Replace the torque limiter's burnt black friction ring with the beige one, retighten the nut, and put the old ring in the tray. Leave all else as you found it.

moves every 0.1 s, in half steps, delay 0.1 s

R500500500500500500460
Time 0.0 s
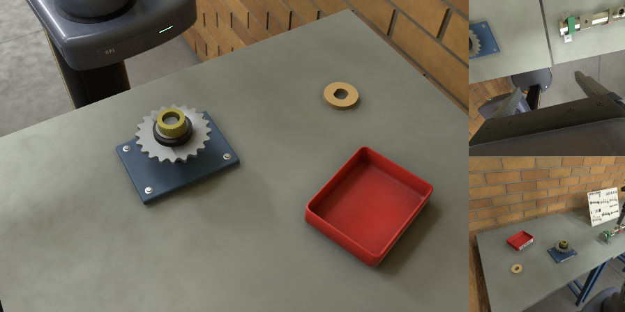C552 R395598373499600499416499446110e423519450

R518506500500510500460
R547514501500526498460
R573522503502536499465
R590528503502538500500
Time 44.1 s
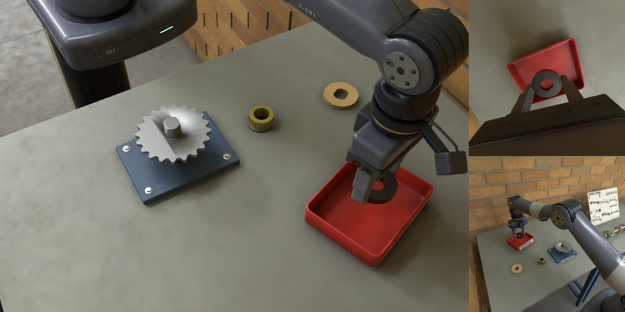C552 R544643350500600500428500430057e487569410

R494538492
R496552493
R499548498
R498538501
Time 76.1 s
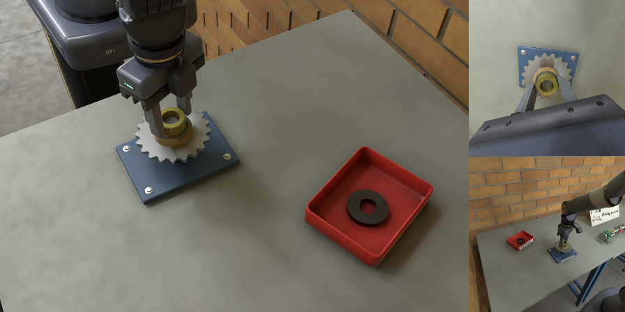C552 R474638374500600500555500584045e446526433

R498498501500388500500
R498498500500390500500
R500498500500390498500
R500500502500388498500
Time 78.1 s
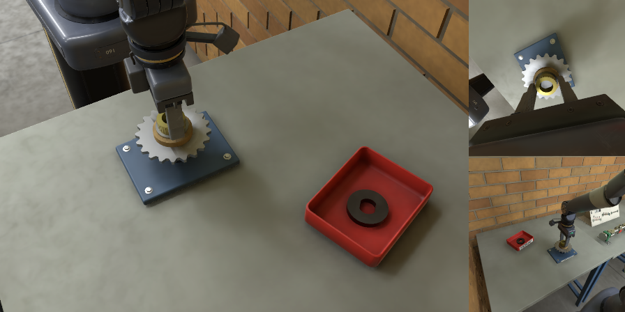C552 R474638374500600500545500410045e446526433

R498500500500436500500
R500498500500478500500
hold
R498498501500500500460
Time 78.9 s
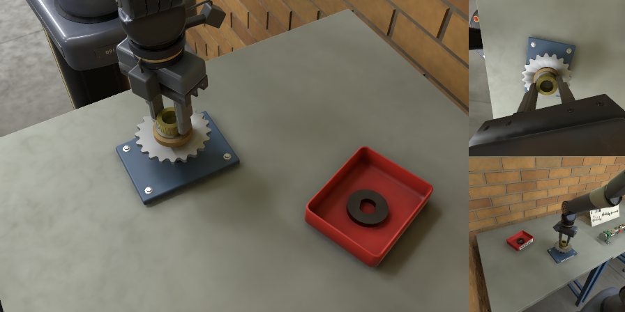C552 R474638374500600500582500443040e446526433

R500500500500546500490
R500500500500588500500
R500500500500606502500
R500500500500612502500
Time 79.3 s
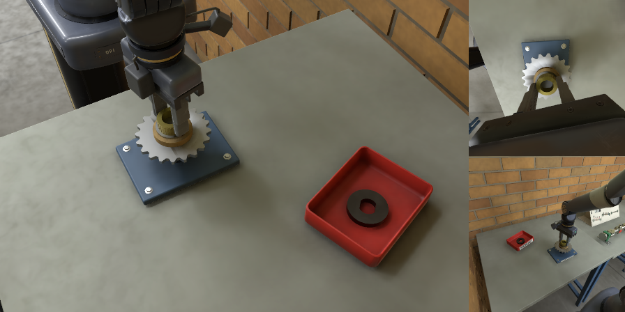C552 R474638374500600500559500419039e446526433

R500500500500612502500
R500500500500614500500
R500500500500610500500
R500500500500610500500
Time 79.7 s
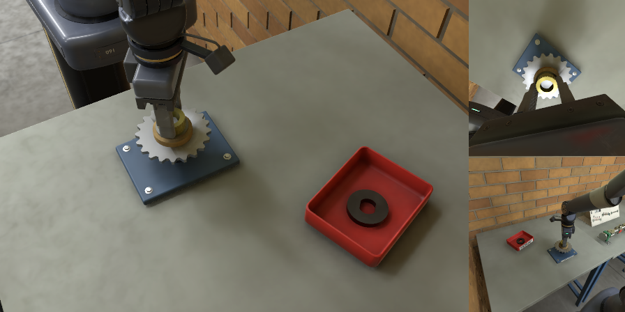C552 R474638374500600500479500402039e446526433

R500500500500612500500
R500500500500612502500
R500500500500610502500
R500500500500610502500
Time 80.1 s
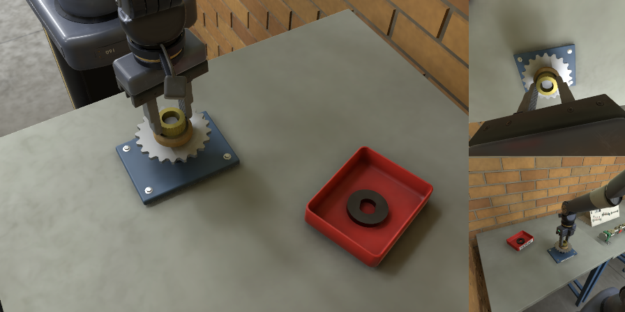C552 R474638374500600500413500450039e446526433

R500500500500610502500
R500500500500612502500
R500500500500610502500
R500500500500612502500
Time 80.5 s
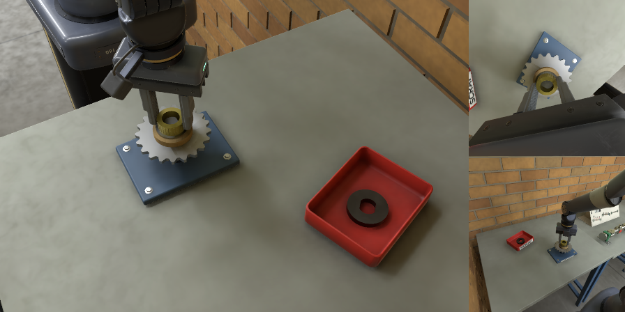C552 R474638374500600500405500530039e446526433

R500500500501612502500
R500500500501610502500
R500500500501612502500
R500500500500610500500
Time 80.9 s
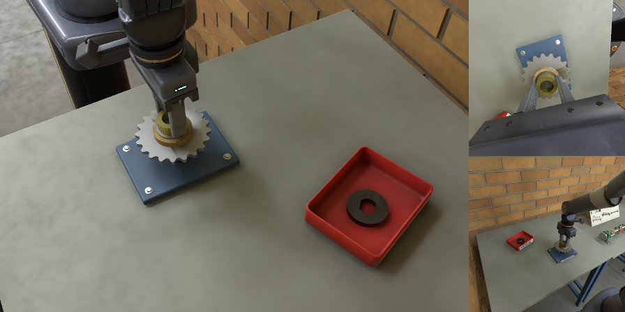C552 R474638374500600500460500591039e446526433

R500500500500610500500
R500500500500610500500
R500500500500612502500
R500500500501604502500
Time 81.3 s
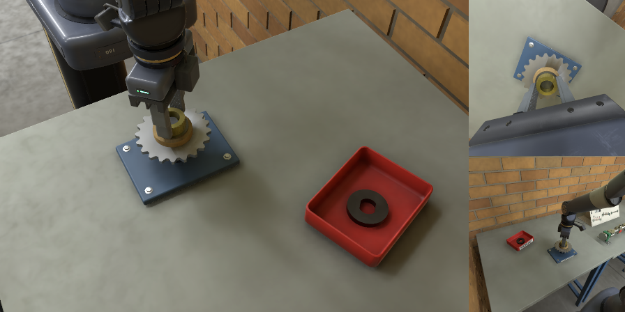C552 R474638374500600500540500592039e446526433

R500500500500566500500
R500500500500522500500
hold
hold
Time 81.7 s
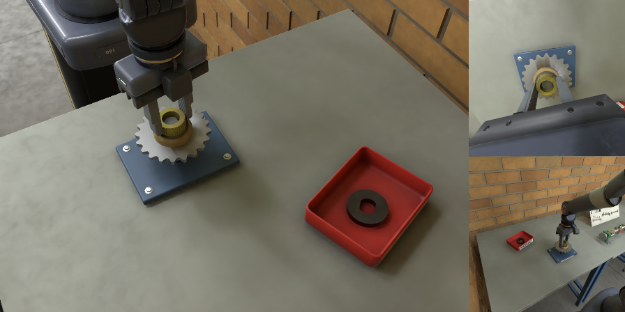C552 R474638374500600500579500561039e446526432

R500500500498500500514
R500500500498500500506
hold
hold
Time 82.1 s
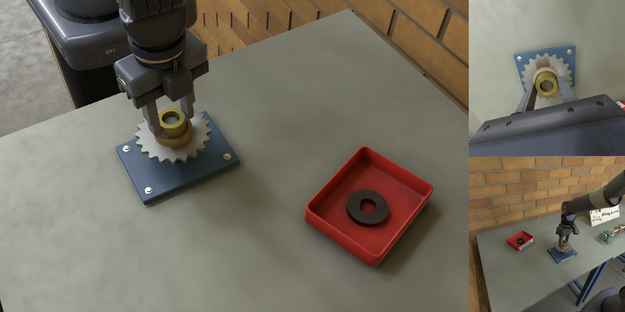C552 R474638374500600500579500561048e446526433

R498498501500492500500
R498498501500452500500
R498500500500412498500
R500500500500394498500
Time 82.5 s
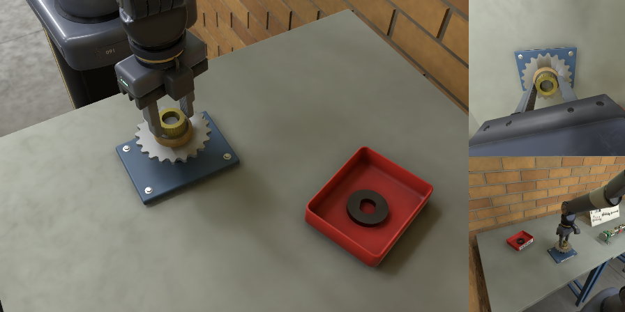C552 R474638374500600500569500572045e446526433

R500498500500388500500
R498498501500388500500
R498500501500390498500
R498500501500390498500
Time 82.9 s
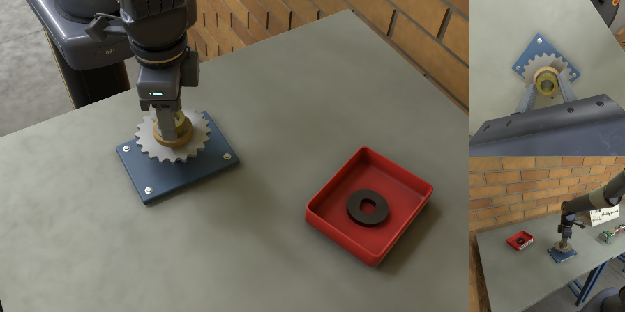C552 R474638374500600500494500600045e446526433

R500498502500388500500
R500498500500388500500
R500500500500388498500
R498500500500388498500
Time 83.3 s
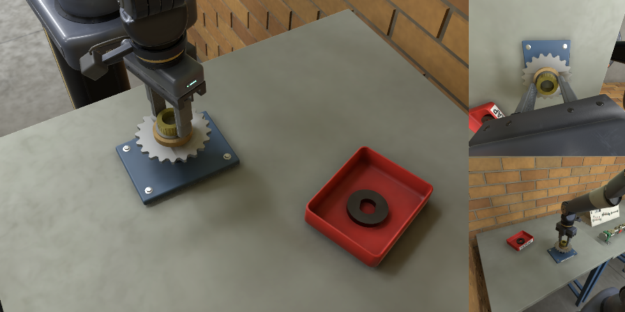C552 R474638374500600500423500563045e446526433

R498500501500390498500
R498498501500390500500
R500498502500388500500
R500498500500388498500
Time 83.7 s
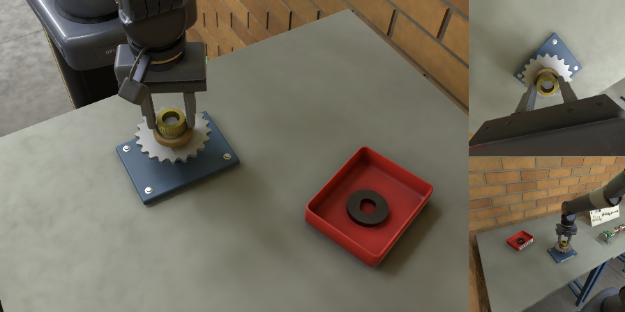C552 R474638374500600500401500485045e446526433

R498500500500390498500
R498500501500388500500
R500500502500390500500
R500498500500388498500
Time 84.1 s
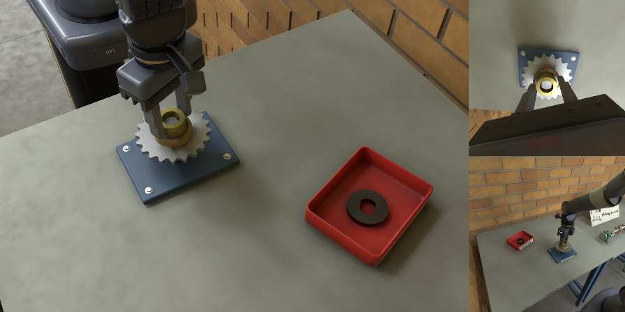C552 R474638374500600500445500416045e446526433

R498498500500390498500
R498500501499390498500
R500500502499388498500
R500498500500390500500
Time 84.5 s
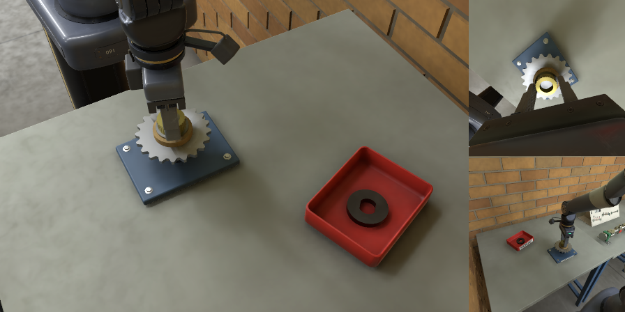C552 R474638374500600500526500403045e446526433

R498498500500396500500
R498500501500436500500
hold
hold
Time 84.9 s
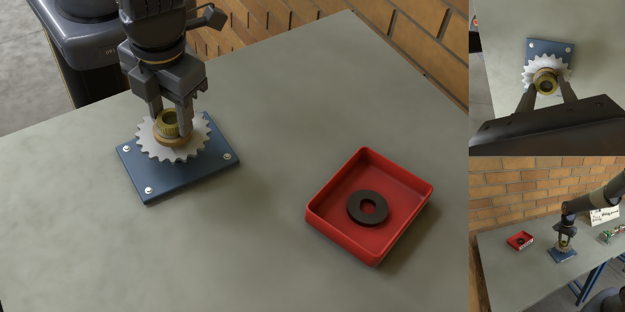C552 R474638374500600500581500442045e446526433

R500498500500500500460
R500498500500500500460
R500500502500500500460
R500500500499500498490
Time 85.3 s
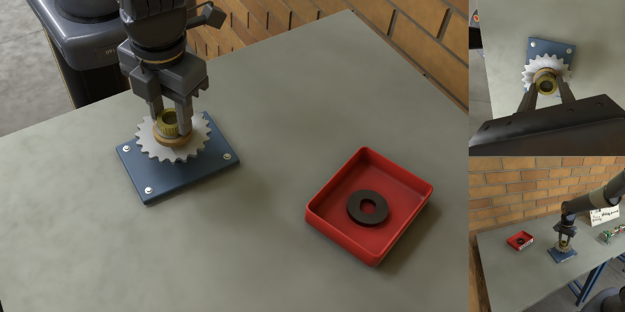C552 R474638374499600500582501443039e446526433

R500500500500508498490
R500500500500548500490
R500500500500588502500
R500500500500606502500
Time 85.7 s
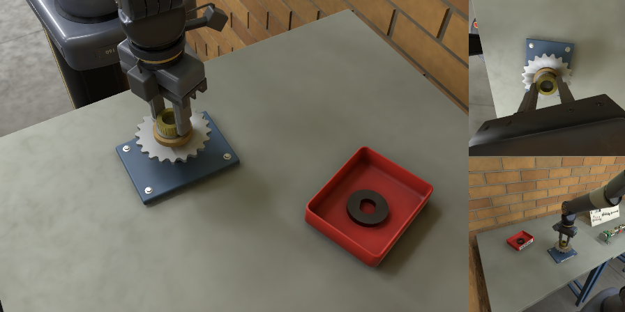C552 R474638374500600500573500431038e446526433

R500500500500610502500
R500500500500612502500
R500500500500612500500
R500500500500612500500
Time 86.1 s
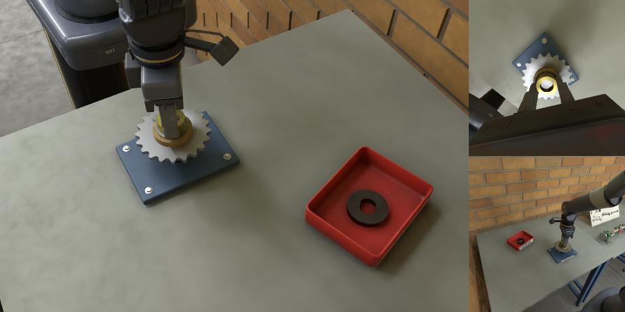C552 R474638374500600500500500400038e446526433

R500500500500610500500
R500500500500612500500
R500500500500610500500
R500500500500612502500
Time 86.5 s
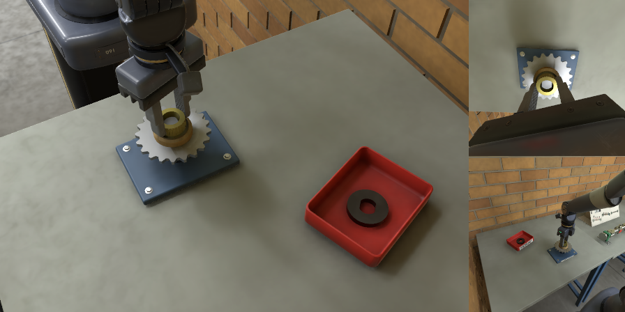C552 R474638374500600500426500433038e446526433

R500500500501610502500
R500500500500612502500
R500500500500610502500
R500500500500612502500
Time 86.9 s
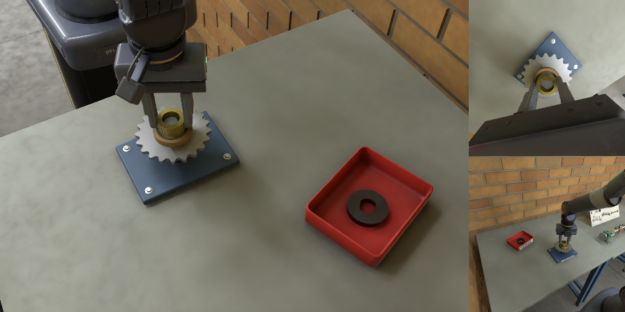C552 R474638374500600500400500510038e446526433

R500500500500612502500
R500500500500610502500
R500500500500610502500
R500500500501610502500
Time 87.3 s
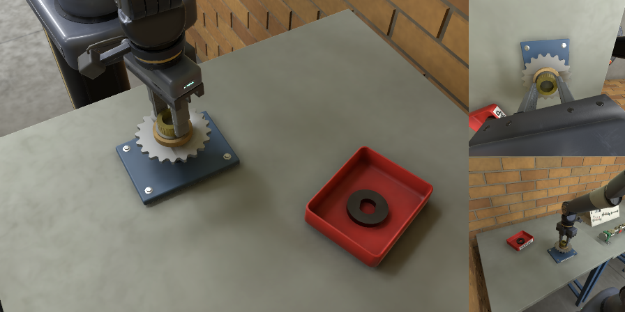C552 R474638374501600500441500581038e446526433

R500500500501608502500
R500500500501596502500
R500500500502582500500
R498500500500578500500
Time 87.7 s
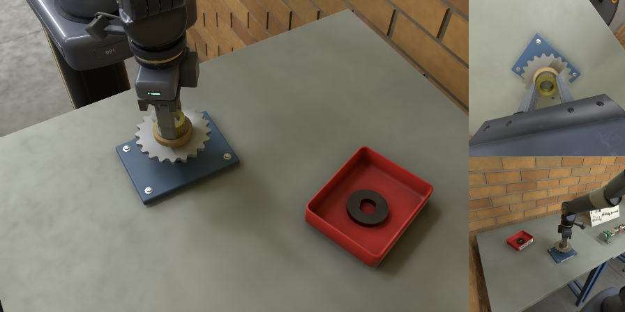C552 R474638374500600500515500599039e446526433

R498500500500580500490
R498500500500576500490
R498500500502572500490
R498500501502546500500
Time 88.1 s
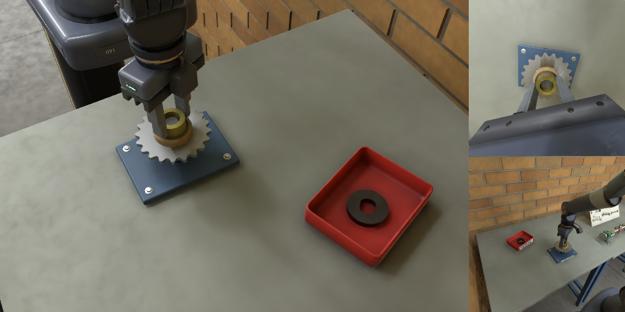C552 R474638374500600499565501576039e446526433

R500500502500520500500
hold
hold
hold
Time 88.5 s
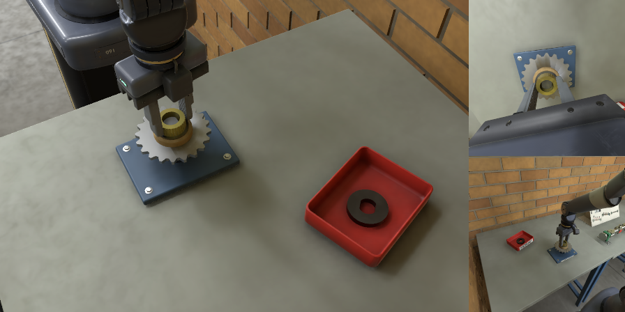C552 R474638374500600500578500562039e446526433

hold
R498498501500502500514
R498498501500502500511
hold
R500500500
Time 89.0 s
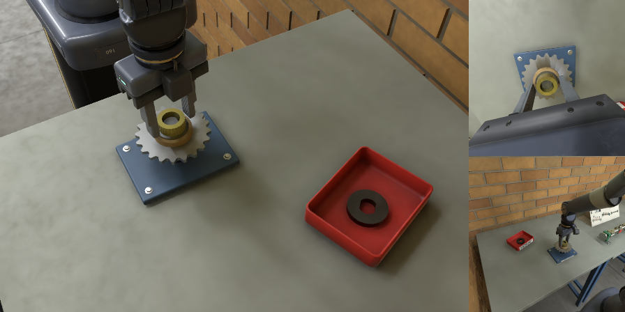C552 R474638374500600500579500561050e446526433

R500482500500500500530
R500450500
R498420500
R498402500
